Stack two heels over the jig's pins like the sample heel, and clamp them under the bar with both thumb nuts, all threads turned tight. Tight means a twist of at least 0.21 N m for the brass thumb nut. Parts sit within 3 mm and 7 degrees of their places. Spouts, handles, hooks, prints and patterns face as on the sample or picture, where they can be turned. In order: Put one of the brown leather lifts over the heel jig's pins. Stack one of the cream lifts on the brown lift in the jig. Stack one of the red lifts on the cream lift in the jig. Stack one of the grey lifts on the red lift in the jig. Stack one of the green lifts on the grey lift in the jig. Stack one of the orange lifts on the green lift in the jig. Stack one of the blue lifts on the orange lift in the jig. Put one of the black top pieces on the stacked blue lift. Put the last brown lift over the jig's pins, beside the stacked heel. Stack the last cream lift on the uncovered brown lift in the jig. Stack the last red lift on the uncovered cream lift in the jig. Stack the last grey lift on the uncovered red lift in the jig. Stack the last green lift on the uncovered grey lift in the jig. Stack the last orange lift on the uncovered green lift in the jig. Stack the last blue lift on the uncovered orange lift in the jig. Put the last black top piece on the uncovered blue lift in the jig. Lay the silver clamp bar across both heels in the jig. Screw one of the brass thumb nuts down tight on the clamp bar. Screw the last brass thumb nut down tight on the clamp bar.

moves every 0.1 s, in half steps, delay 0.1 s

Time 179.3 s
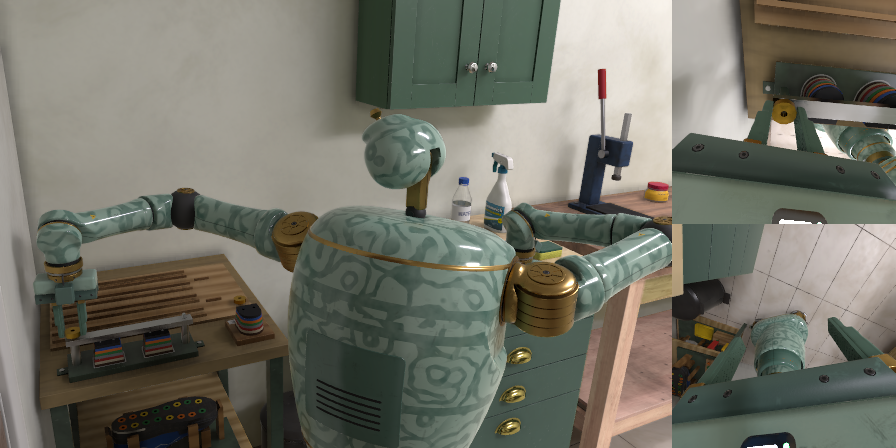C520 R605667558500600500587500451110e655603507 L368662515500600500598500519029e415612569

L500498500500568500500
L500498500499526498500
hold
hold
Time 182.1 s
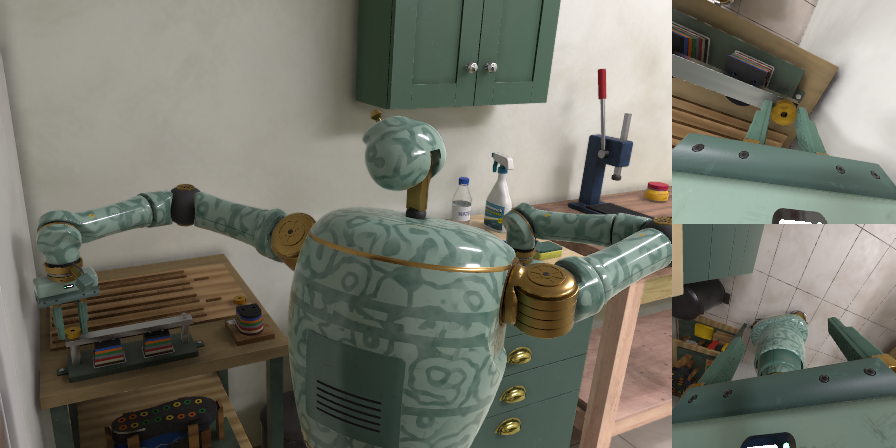C520 R605667558500600500587500451110e656603507 L368662515500600500422500437029e415609569

hold
L500498500500508500500
L500498500500548500494
L500500500500590500500
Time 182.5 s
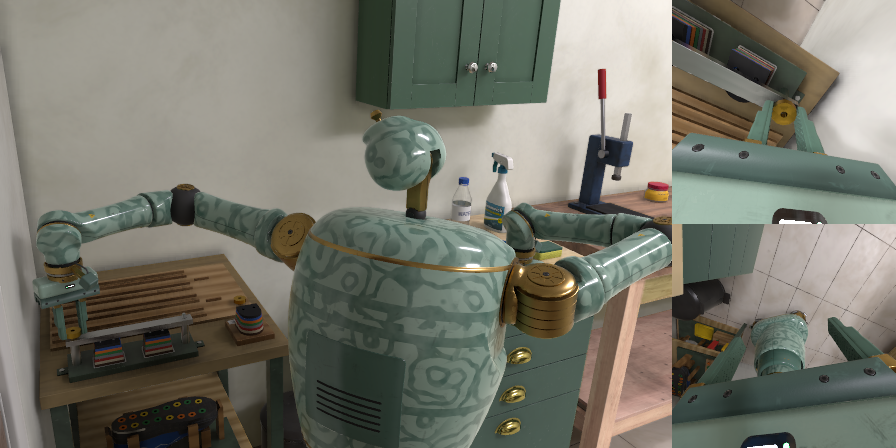C520 R605667558500600500587500451110e656603507 L368662515500600501422501438029e415609569

L500500500500610500500
L500500500500614500500
L500500500500616500500
L500498500499616498500
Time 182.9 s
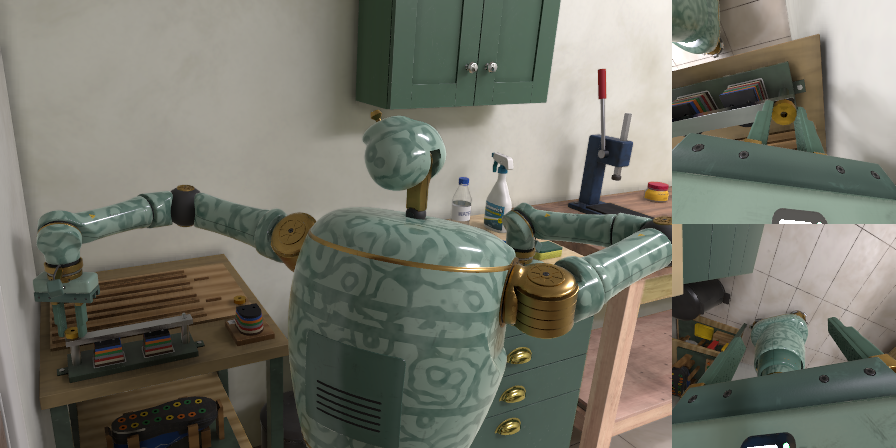C520 R605667558500600500587500451110e656603507 L368662515500600500401500512029e415610569

L500498500499616498500
L500498500499614498500
L500498500500614497500
L500498500500616497500
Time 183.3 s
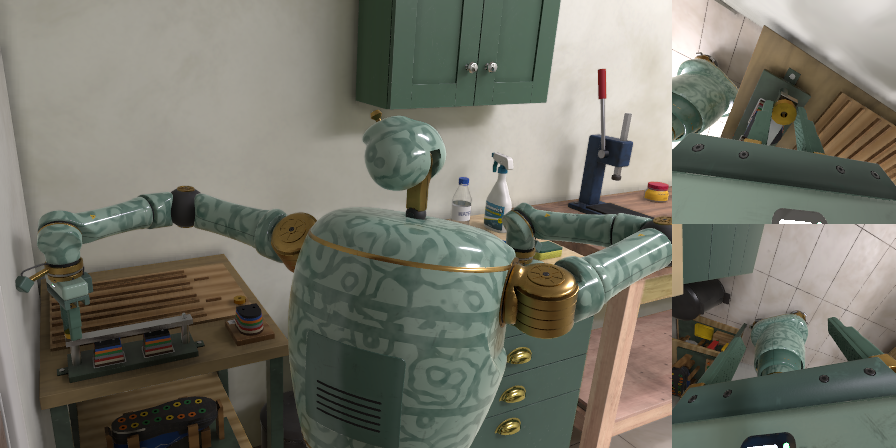C520 R605667558500600500587500451110e656603507 L367663515500600500442499582029e415610569

L502498499499616498500
L502498499500616500500
L502498499499616498500
L502498499499614498500
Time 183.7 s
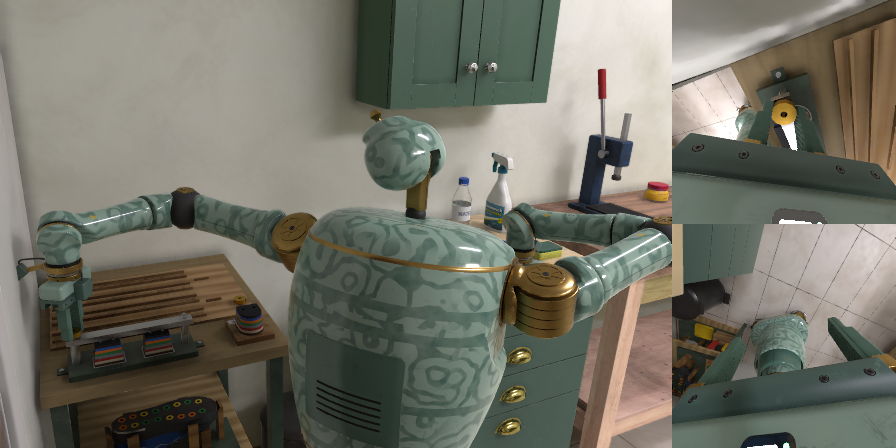C520 R605667558500600500587500451110e656603507 L367663515500600501523499597029e415611569

L500498497499614498500
L500498497499616498500
L500498497499616498500
L500498500499616498500
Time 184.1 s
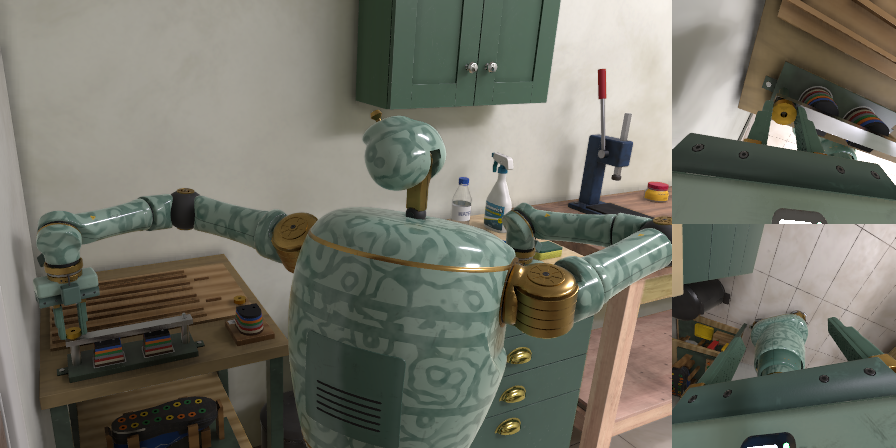C520 R605667558500600500587500451110e656603507 L368663515500600501588500548029e415612569

L500498500500616500500
L499498498500608500511
L500498497500568500500
L500498497500526500500
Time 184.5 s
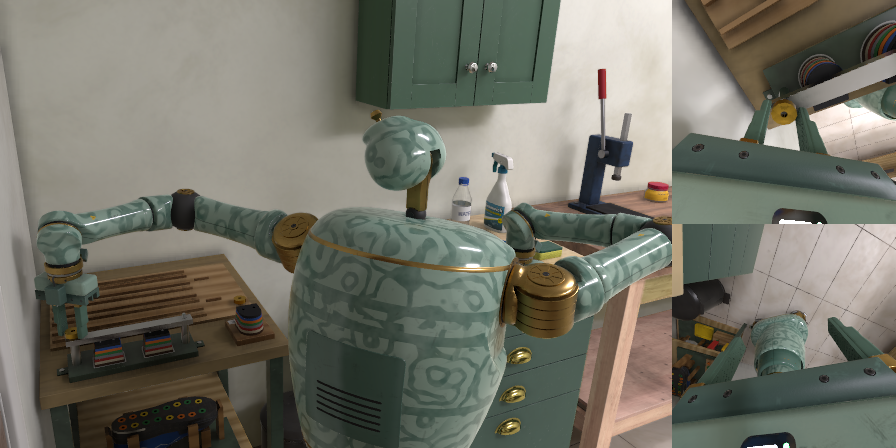C520 R605667558500600500587500451110e656603507 L367663515500600500596500472040e415612569

L500500500
hold
hold
hold
L500500500500454500500
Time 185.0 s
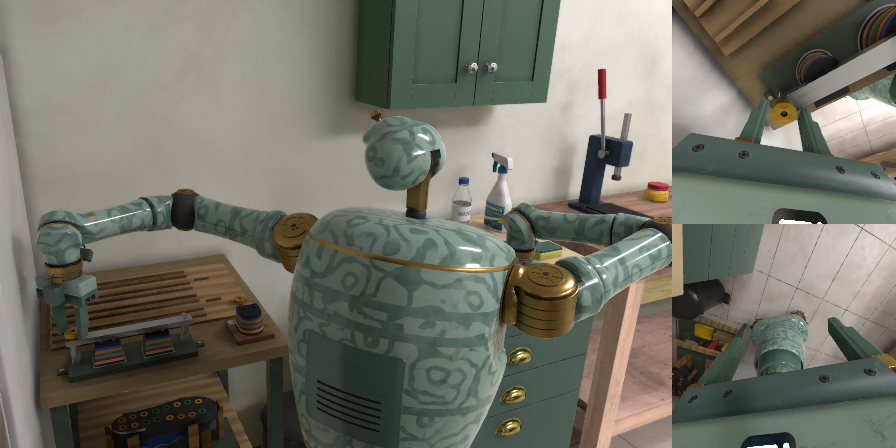C520 R605667558500600500587500451110e656603507 L367663515500600500594500467040e415612569

L500500500500406500500
L500500500500386500500
L500500497500386500500
L500500497500386500500
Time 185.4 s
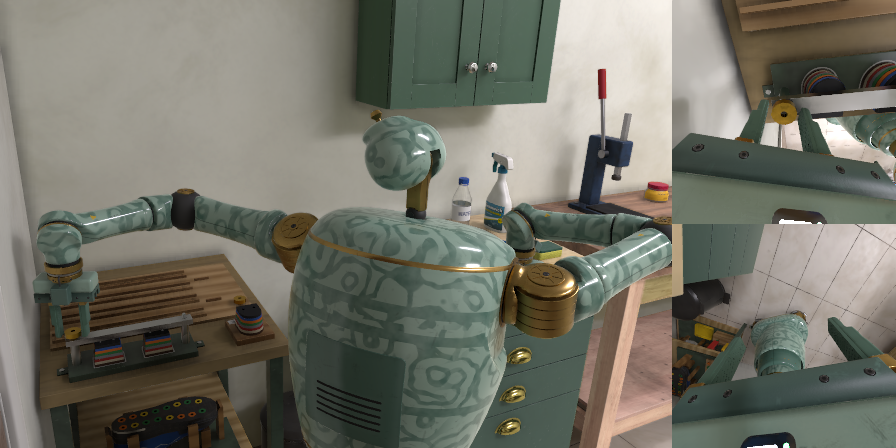C520 R605667558500600500587500451110e656603507 L367663515500600500598500520040e415612569

L502500499500384500500
L500498500500384500500
L500498500500386500500
L500500500500386500500
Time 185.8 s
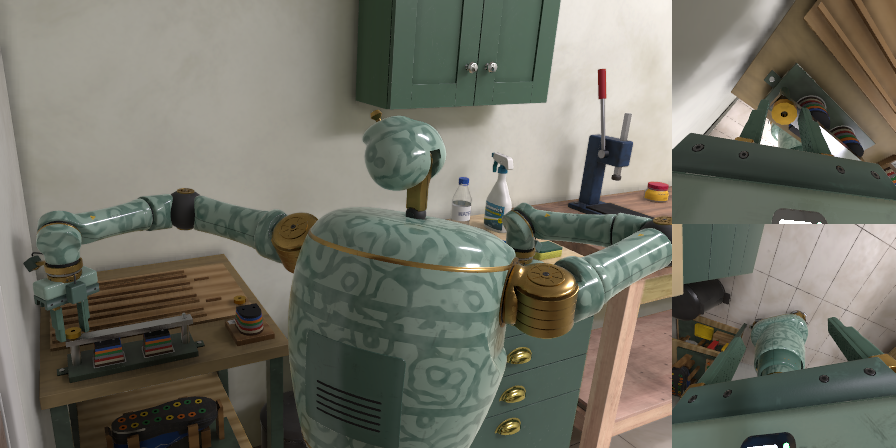C520 R605667558500600500587500451110e656603507 L368663515500600500551500586040e415612569

L500500500500386503500
L500500500500386503500
L502500499500384500500
L499500498500384500500
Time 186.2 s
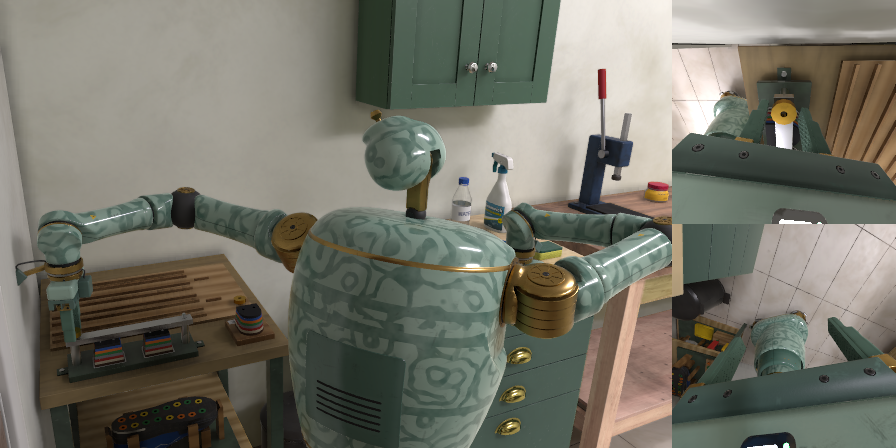C520 R605667558500600500587500451110e656603507 L368663515500600500471500596040e415611569

L499500498500386500500
L500498500501386502500e502492499
L500500500500386503500
L500500500498384501500
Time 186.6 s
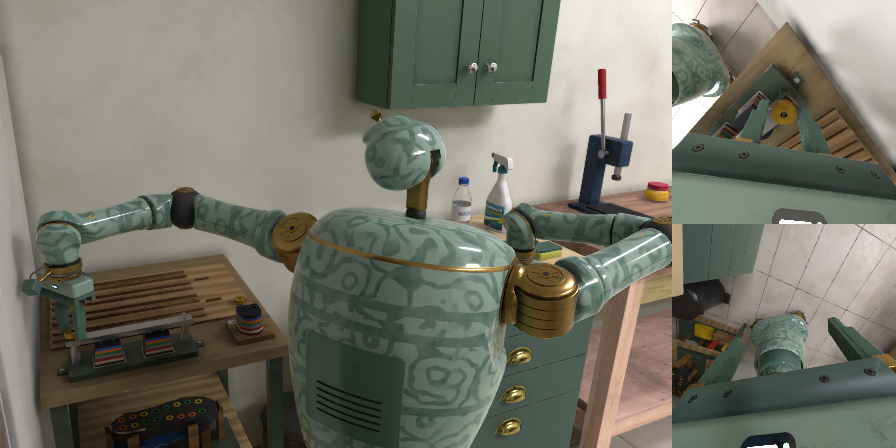C520 R605667558500600500587500451110e656603507 L368663515500600500409500542040e415611569

L500498500500384500500
L500498500501386502500
L502500499501394502484
L499500498500432500500
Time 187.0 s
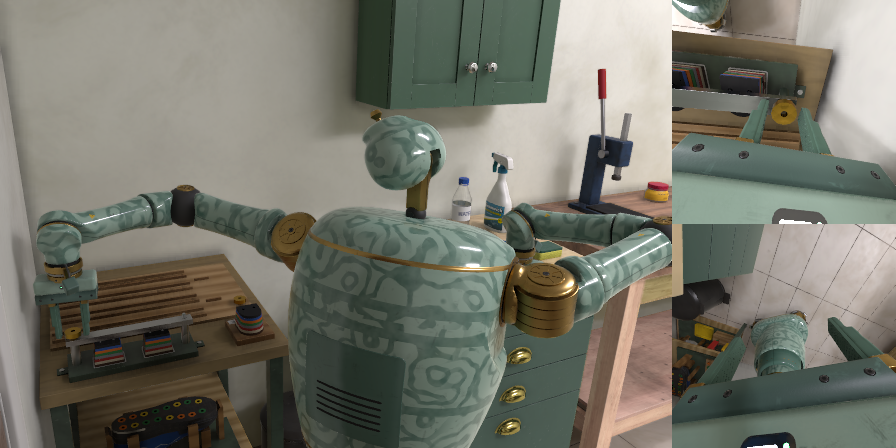C520 R605667558500600500587500451110e656603507 L368663515500600500408500460040e415610569

L500500500500474500500
hold
L500500500500508500494
L500500500500546500500
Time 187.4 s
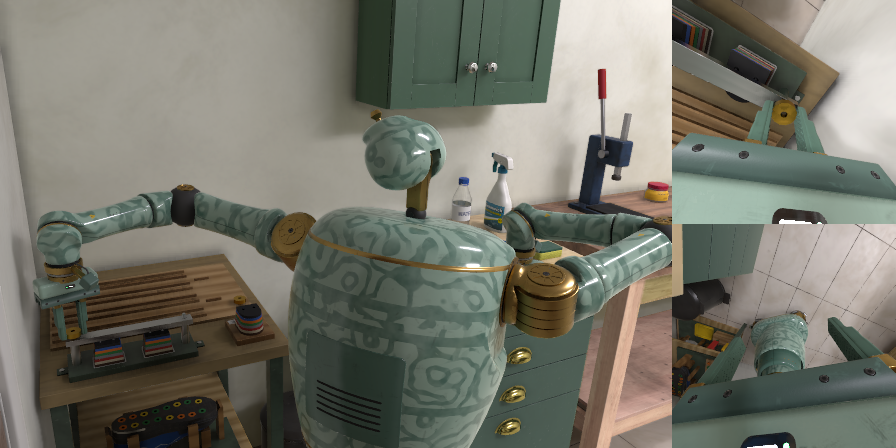C520 R605667558500600500587500451110e656602507 L368663515500600500424500435029e415609569

L500500500500588500500
L500500500499610498500
L500500500499614498500
L500500500499616498500
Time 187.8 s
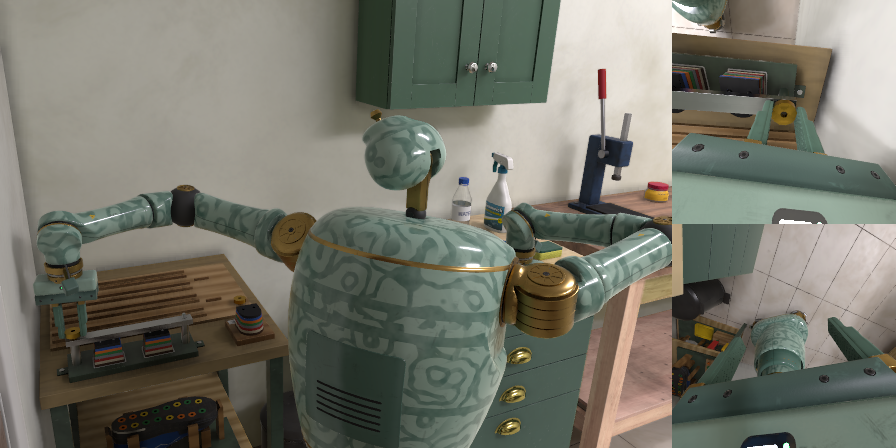C520 R605667558500600500587500451110e656602507 L368663515500600500402500482029e415610569

L500500500500616497500
L500500500500614497500
L500500500500614497500
L500500500500614497500
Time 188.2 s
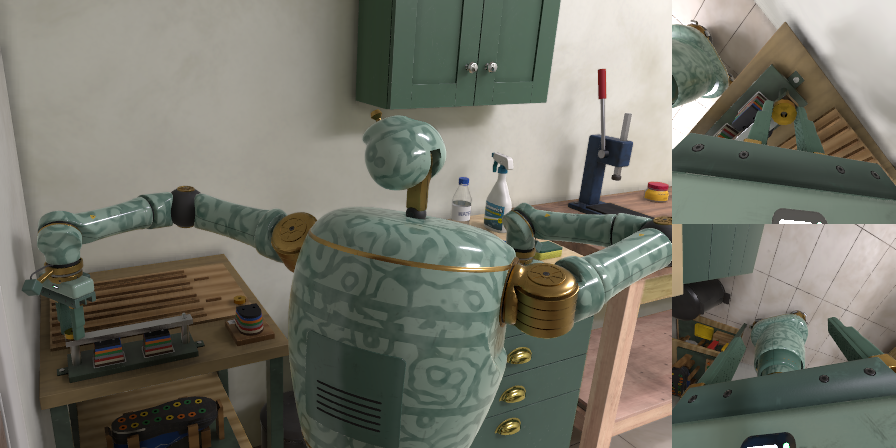C520 R605667558500600500587500451110e656602507 L367663515500600500421500561029e415610569

L500500500499616498500
L502500499499616498500
L502500499499614498500
L502500499499614498500
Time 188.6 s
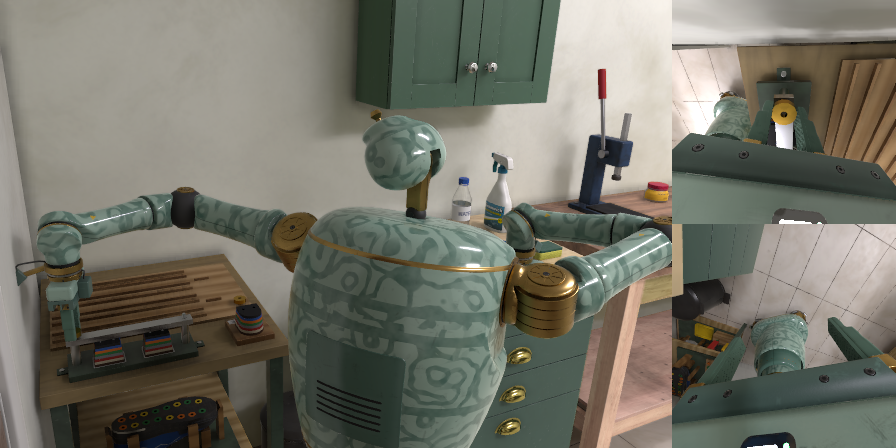C520 R605667558500600500587500451110e656602507 L367663515500600501492499600029e415611569

L502500499499614498500
L500500497499614498500
L500500497499614498500
L500500497499614498500
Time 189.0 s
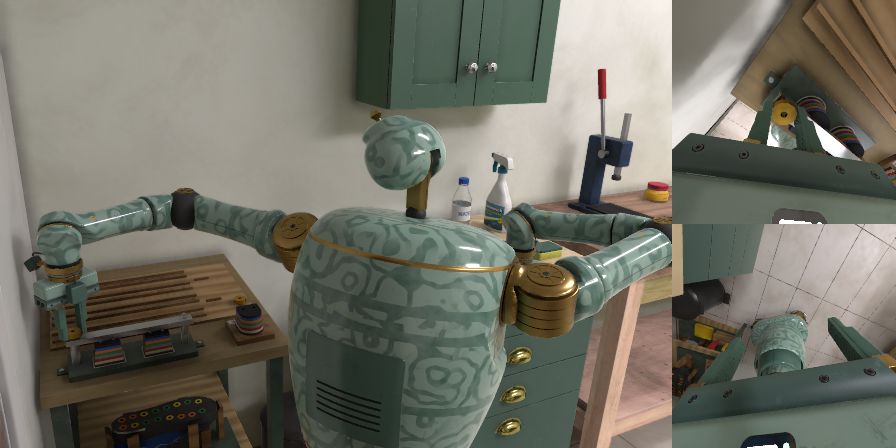C520 R605667558500600500587500451110e656602507 L367663515500600501568500573029e415612569

L502500499499616498500
L500500500499616498500
L500500497499606498511
L500500497499568498500
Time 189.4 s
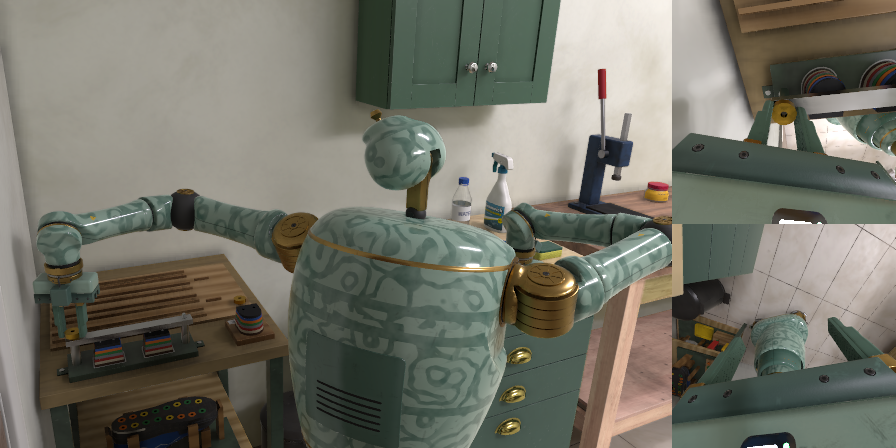C520 R605667558500600500587500451110e656602507 L368663515500600501600500498029e415612569

hold
L498498501500504500500
hold
hold
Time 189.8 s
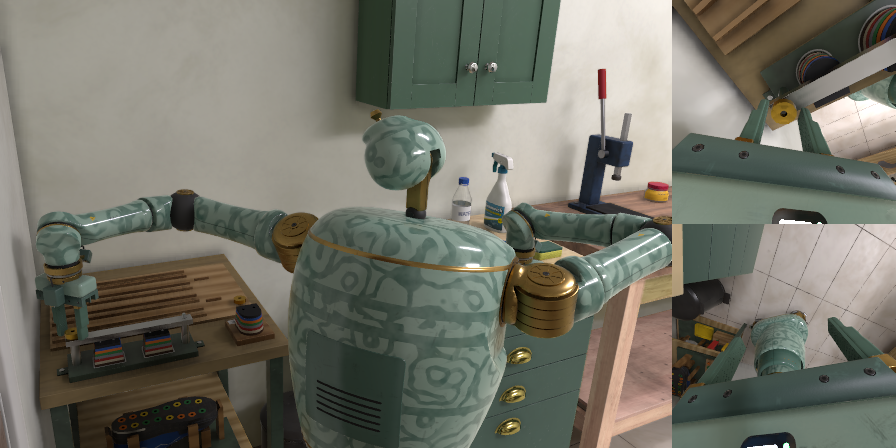C520 R605667558500600500587500451110e656602507 L368663514501600500595500468040e414612568

hold
L502500499500458500500
L502500499498416501500
L500498500498396501500
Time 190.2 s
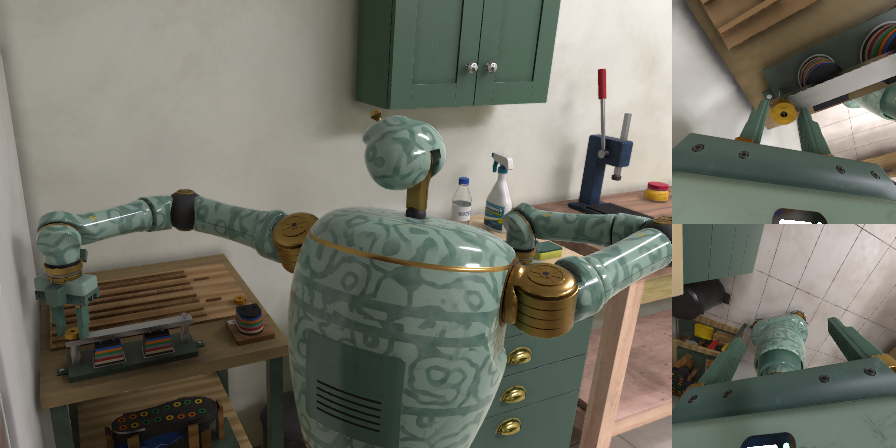C520 R605667558500600500587500451110e656602507 L368663515500600500599500488040e414612568

L500498500500396500500
L500500500501396502500
L499500498501394502500
L499500498500394500500
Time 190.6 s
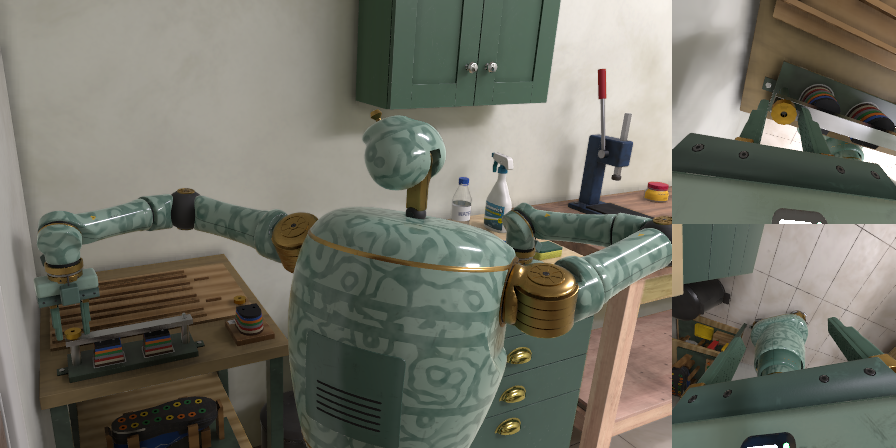C520 R605667558500600500587500451110e656602507 L367663515500600500580500560040e415612569

L502500499500396500500
L502500499500396500500
L500498500500396500500
L500500500500396500500
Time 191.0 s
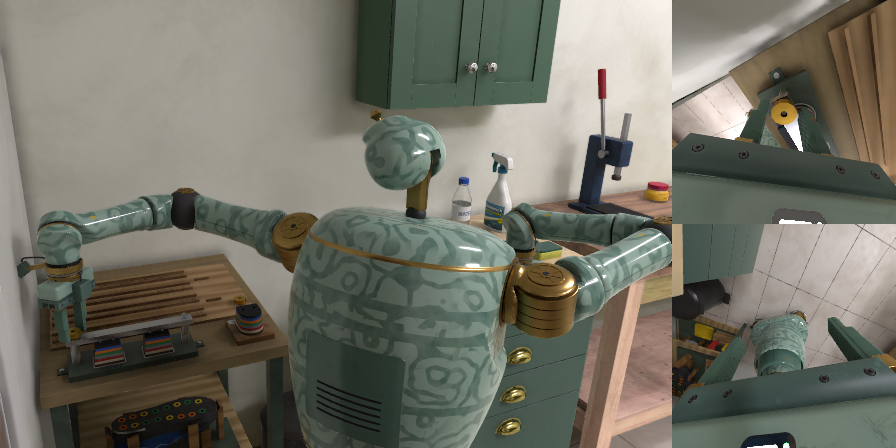C520 R605667558500600500587500451110e656602507 L368663515500600500517500599040e415612569

L500500500501402502484
L500500500501436502500
hold
hold
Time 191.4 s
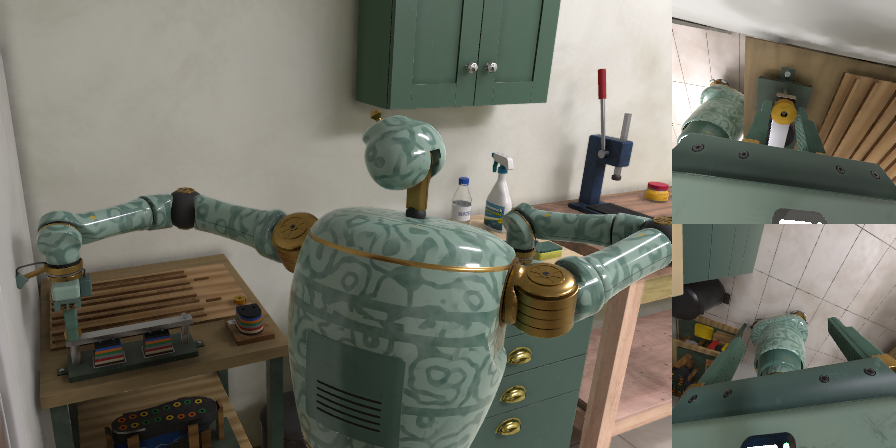C520 R605667558500600500587500451110e656602507 L368663515500600500461500592031e415611569

L499498498500508500492
L499498498500540500500
L499498498500576500500
L500498500500596500500
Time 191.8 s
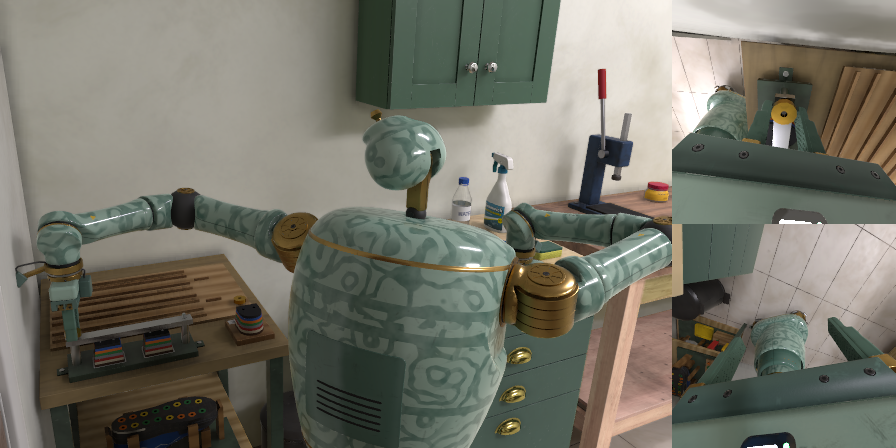C520 R605667558500600500587500451110e656602507 L368663515500600500479500598031e415611569

L500498500500600500500
L500498500500598500500
L500498500499592498500
L499498498499558498500
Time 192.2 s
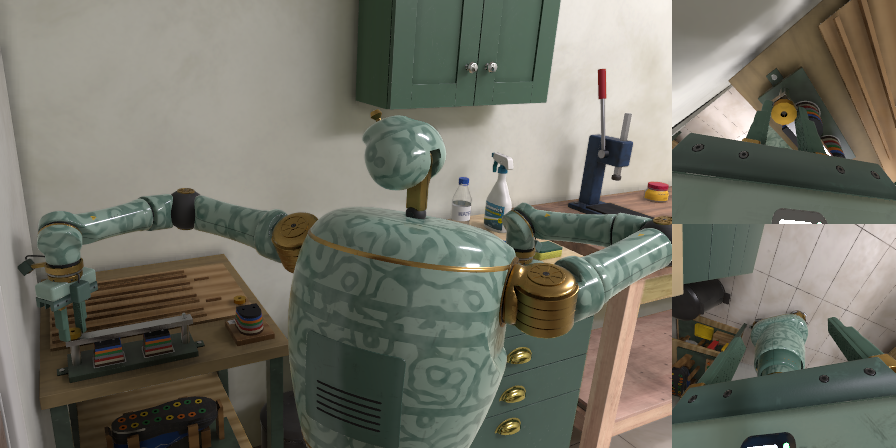C520 R605667558500600500587500451110e656602507 L368663515500600500541500591031e415612569

L499498498500522500500
L500498500500504500500
hold
hold
L500498500500518500500
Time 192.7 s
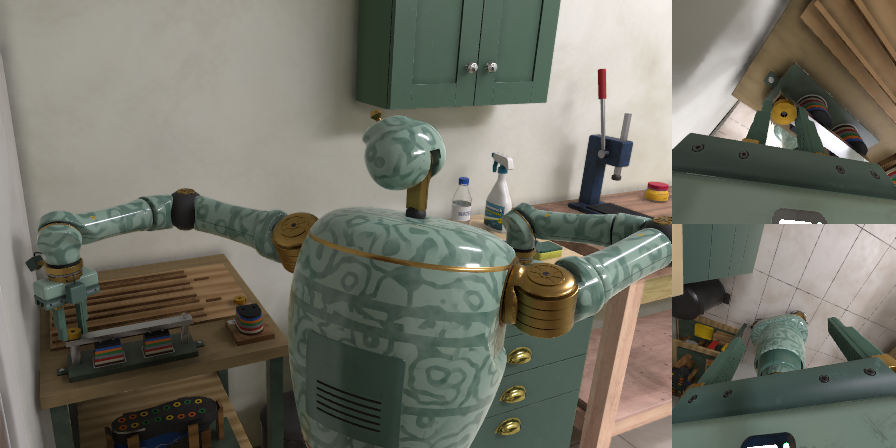C520 R605667558500600500587500451110e656602507 L368663515500600500563500578031e415612569

L500498500500538500500
L500498500500546500500
L500498500500546500500
L500498500500546500500
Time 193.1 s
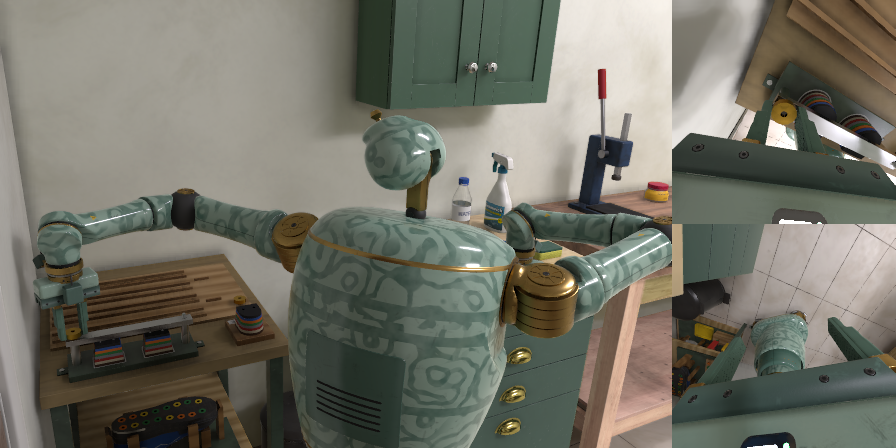C520 R605667558500600500587500451110e656602507 L368663515500600500578500562031e415612569

L500498500500546500500
L500498500500546500500
L500498500500546500500
L500500500500490500500
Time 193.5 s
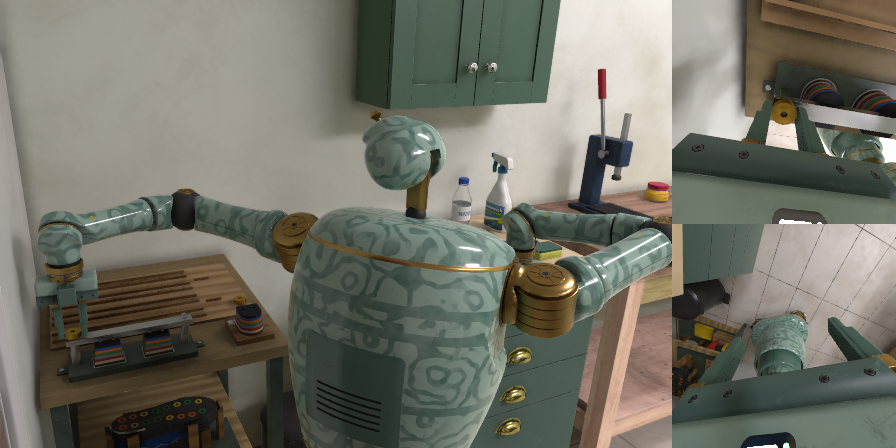C520 R605667558500600500587500451110e656602507 L367663515500600500594500533031e415612569

hold
hold
hold
hold
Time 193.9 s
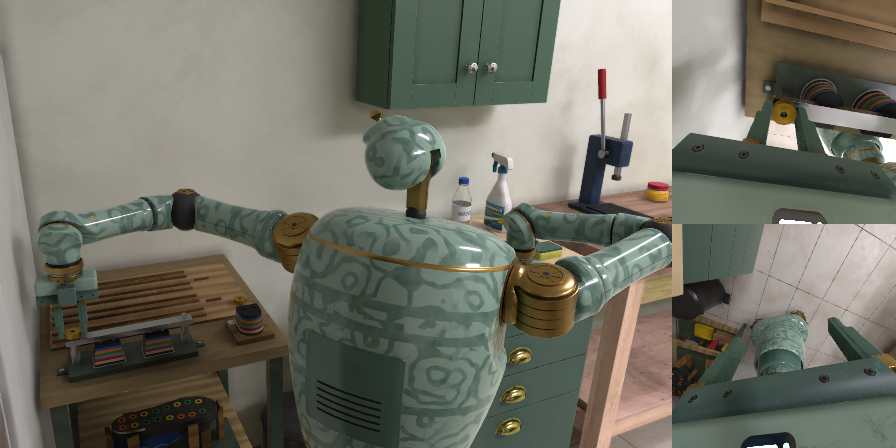C520 R605667558500600500587500451110e656602507 L367663515500600500593500537030e415612569

L502500499500502500490
L502500499500504500500
L502500499500508500500
L502500499500510500500
L502500499500510500500
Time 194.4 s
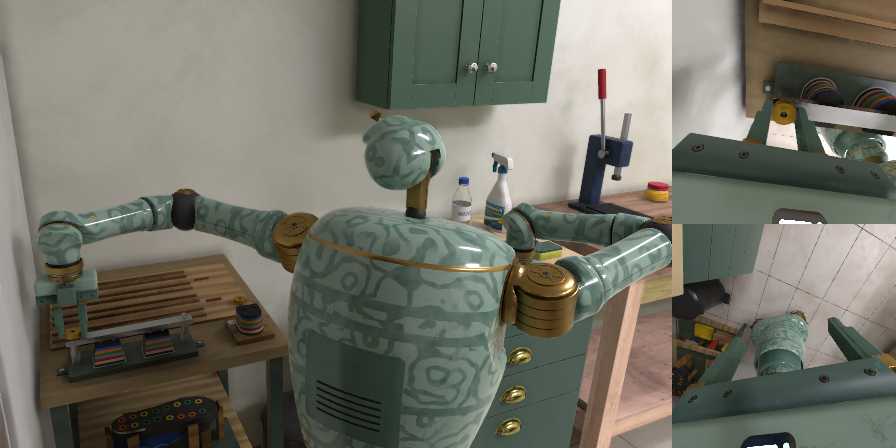C520 R605667558500600500587500451110e656602507 L367663515500600500594500534030e415612569

L502500499500508500500
L502500499500506500500
hold
hold
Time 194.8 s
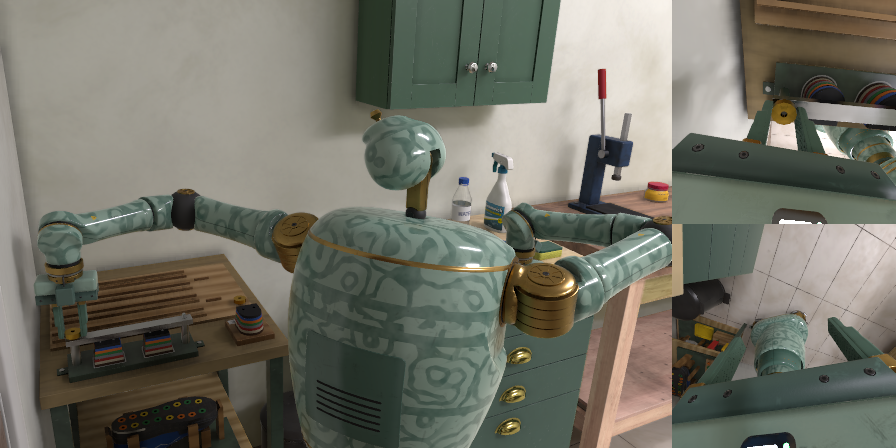C520 R605667558500600500587500451110e656602507 L368663515500600500596500529030e415612569

L500500500500512500500
L500500500500524500500
L500500500500530500500
L500500500500530500500
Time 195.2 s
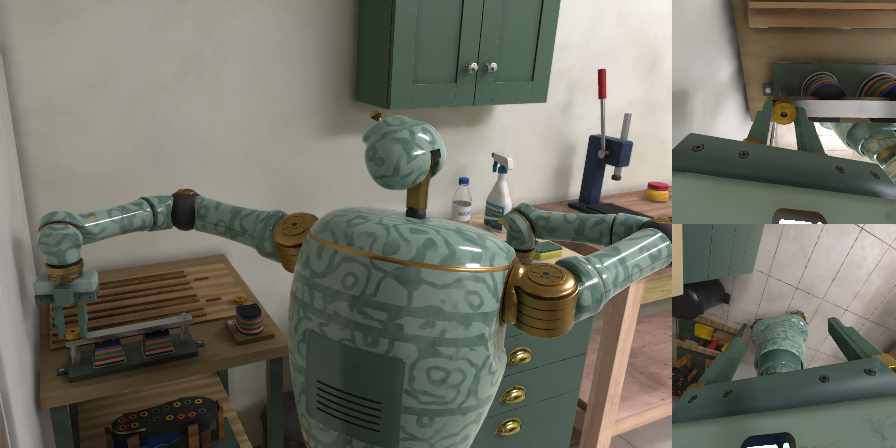C520 R605667558500600500587500451110e656602507 L368663515500600500598500521030e415612569

L502500499500530500500
L502500499500532500500
L500500500500532500500
L500500500499530498500
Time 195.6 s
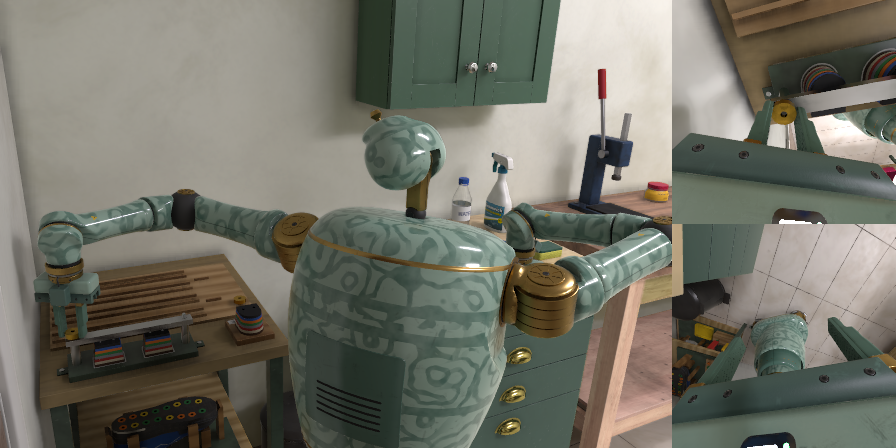C520 R605667558500600500587500451110e656602507 L368663515499600500600501497029e415612569

L500500500500492500500
hold
hold
hold
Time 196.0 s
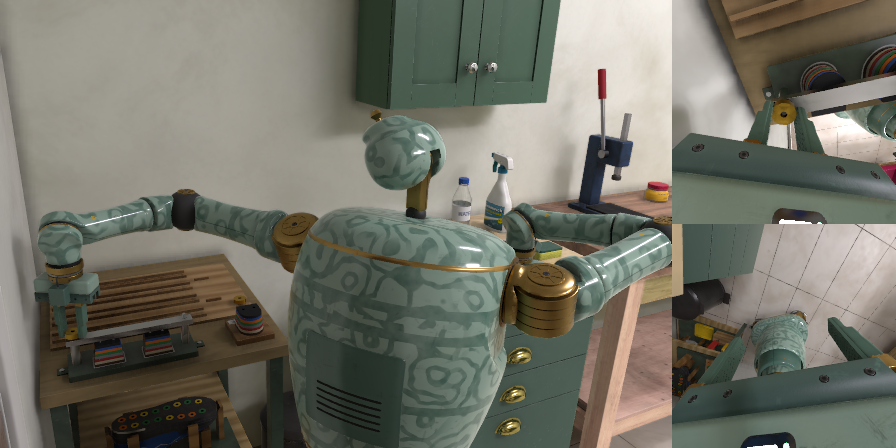C520 R605667558500600500587500451110e656602507 L368663515500600500600500496029e415612569

L500500500500498500504
L500500500500500500500
L500500500500504500500
L500500500500510500500
L500500500500514500500
L502500499500514500500
hold
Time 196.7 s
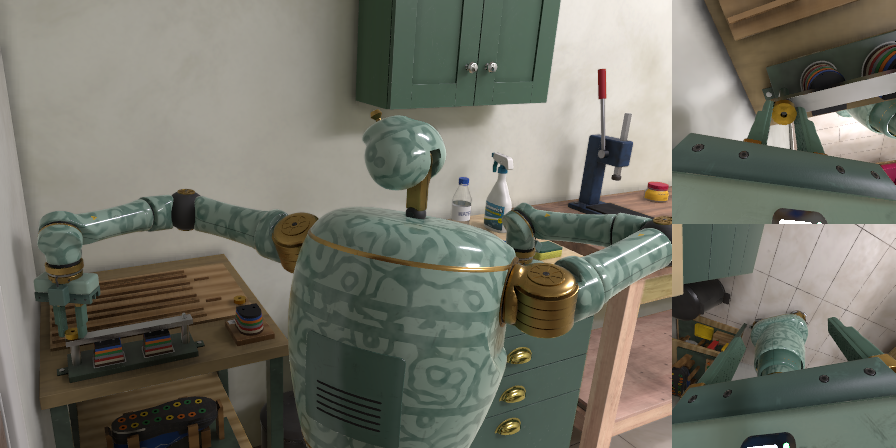C520 R605667558500600500587500451110e656602507 L368663515500600500600500493029e415612569

hold
L500498500500504500515
hold
hold
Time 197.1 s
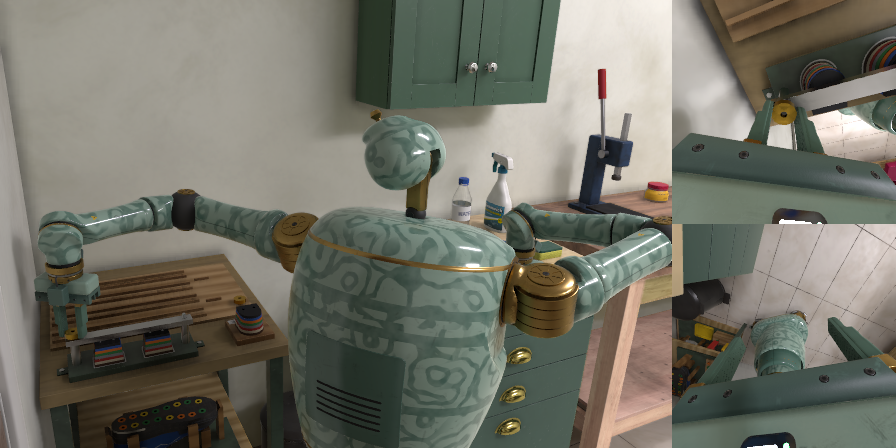C520 R605667558500600500587500451110e656602507 L368663515500600500599500490037e415612569

L500500497
L500498497
L505480503500494500500
L512456514500484500500
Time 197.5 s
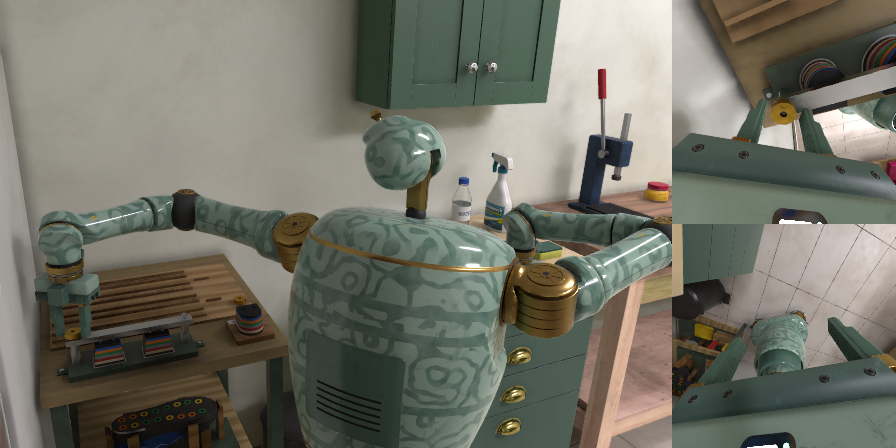C520 R605667558500600500587500451110e656602507 L368663515499600500599501489044e415612569

L529456530500462500500
L545474548501438502500
L556490558500424500500
L560496559502422499500
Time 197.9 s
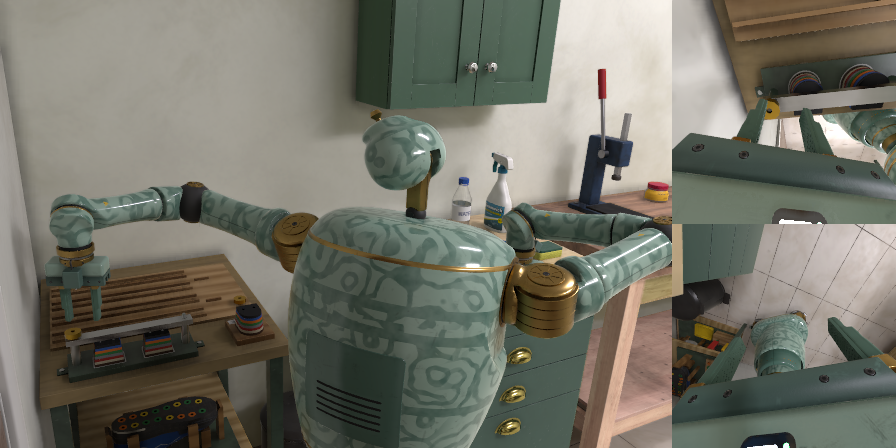C520 R605667558500600500587500451110e656602507 L372656519499600500600501508044e420608576

L561498561502422499500
L560500562502422499500
L558500561499422498500
L558500561500422500500
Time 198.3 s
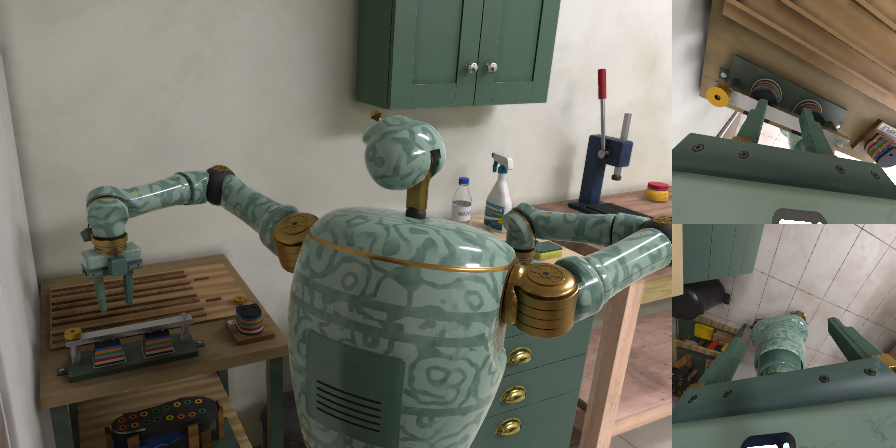C520 R605667558500600500587500451110e655602507 L386655534499600500575501566044e433602589

L560502559502422499500
L560504559502422499500
L557506559502420499500
L557508559500420500500
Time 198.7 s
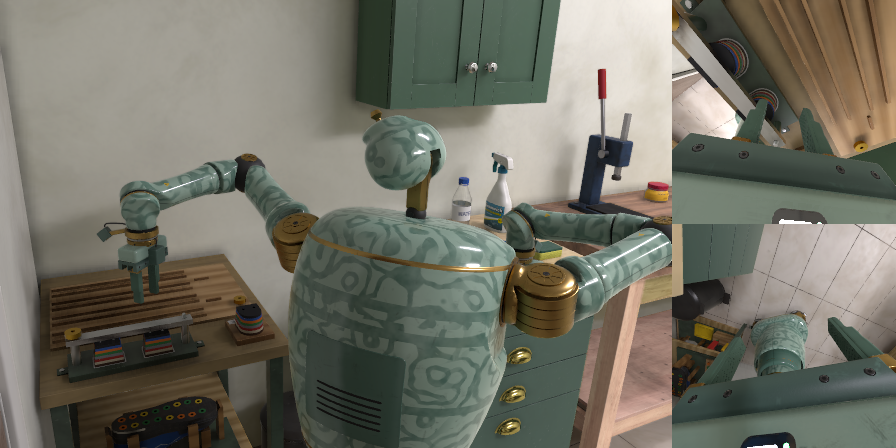C520 R605667558500600500587500451110e656602507 L398656546499600500527500596044e449597598

L557512559500422500500
L557516559500422500500
L556518558503422500500
L556520558503422500500
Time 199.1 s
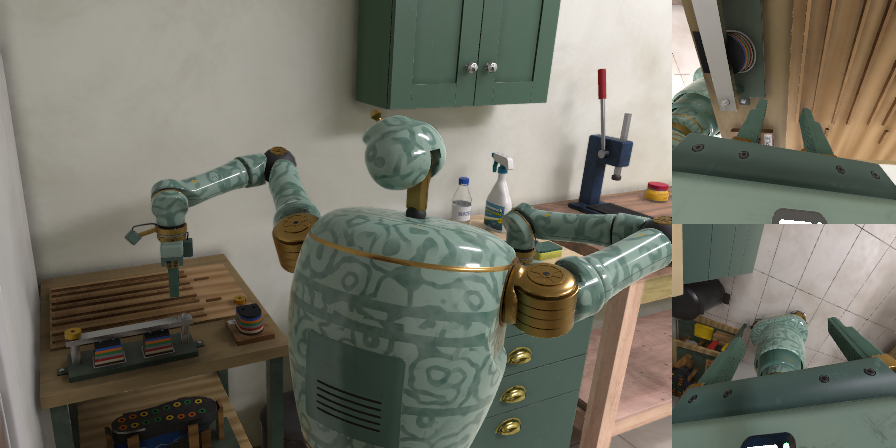C520 R605667558500600500587500451110e656602507 L410658559500600499470501595044e467593603

L556520558503422500500
L556520558500422500503
L556518558500422500500
L554518559501420502500
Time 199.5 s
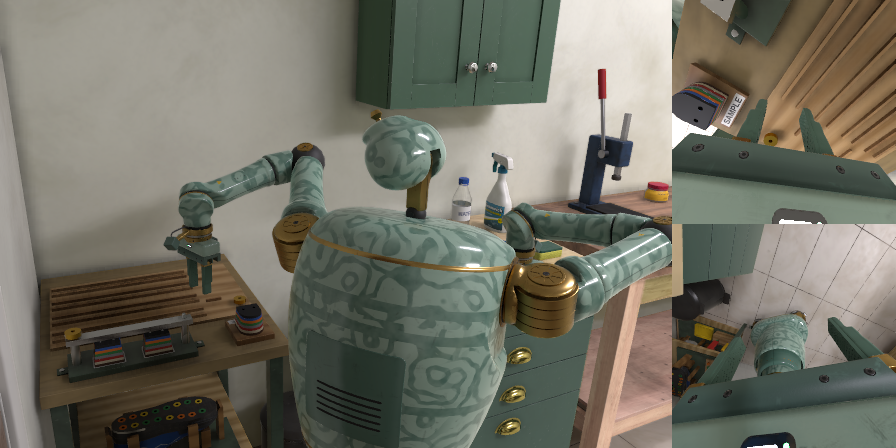C520 R605667558500600500587500451110e656602507 L423663571500600500423500564047e484591604

L555520560501420502500
L556520558503422500500
L550518552503430500500
L544514544503440500500
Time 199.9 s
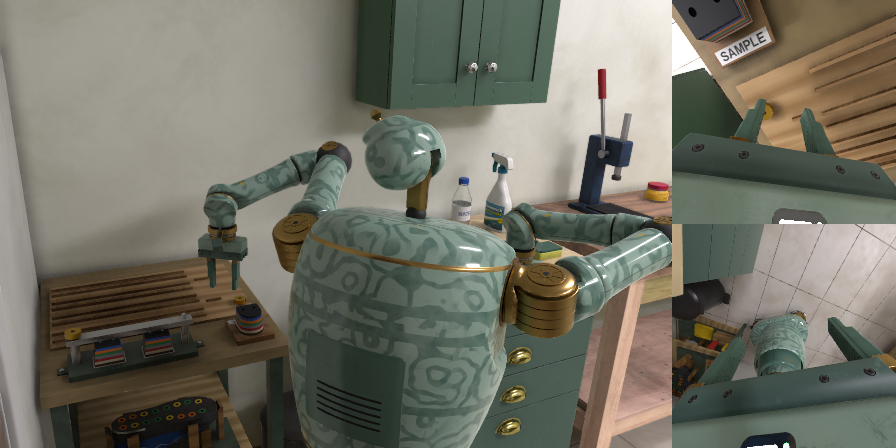C520 R605667558500600500587500451110e656602507 L434667584500600500401500512047e500589601

L528508529500460500500
hold
hold
hold
